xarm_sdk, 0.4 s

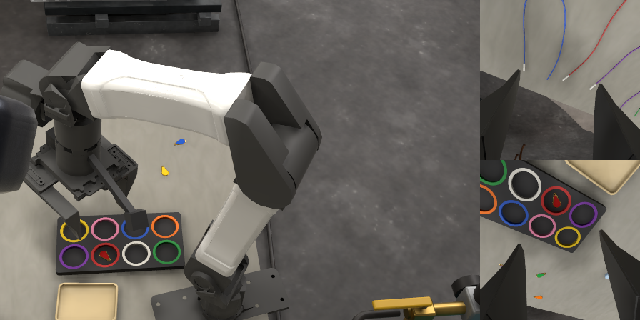R 179 -149 927, 4 5 -100, -49 87 2, 75. L 396 293 965, 8 -2 -100, -8 100 -3, 75. Camera -376 -71 1768, 56 -28 -78, -31 -94 11
right.set_servo_cartesian([179.4, -148.9, 926.9, 178.7, 3.1, -150.6])
right.set_gripper_position(848)
left.set_servo_cartesian([396.4, 292.8, 965.1, -178.4, 4.3, -175.0])
left.set_gripper_position(850)

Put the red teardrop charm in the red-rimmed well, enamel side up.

finish()
